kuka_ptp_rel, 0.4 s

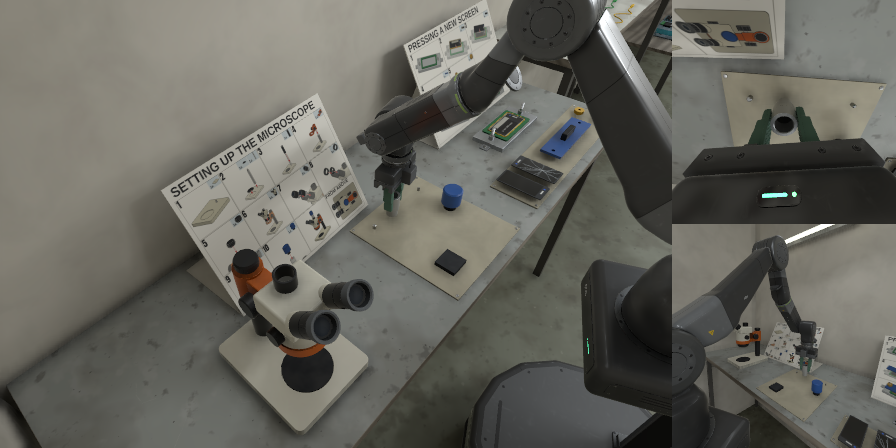R joints 14 56 75 0 49 0, 595 -197 838, 0 0 -100, -24 -97 0, 33. Torso joints 472. Base. Camera 443 575 1564, 25 -65 -72, -94 -33 -3

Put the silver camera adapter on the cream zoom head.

PTP_REL {A1 -5.83, A2 -6.01, A3 1.15, A4 -0.26, A5 4.81, A6 1.31}
GRIP(23.3)
